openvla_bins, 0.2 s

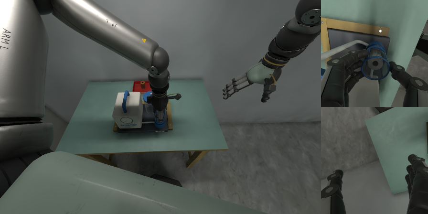R 349 -47 485, 0 60 80, -97 -20 15, 126, tips 0 -75 145, 23 74 147, 0 74 147, -23 74 147. L -4 36 598, 0 60 80, 10 79 -60, 49, tips 0 36 145, 23 -21 147, 0 -31 146, -23 -21 147. Base. Camera 618, 0 -60 -80

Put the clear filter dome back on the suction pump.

128 128 128 128 128 128 255 128 128 128 128 128 128 128 128 128 128 128 128 128 128 129 129 126 123 101 128 130 128 128 126 128 128 126 128 128 126 128 128 128 128
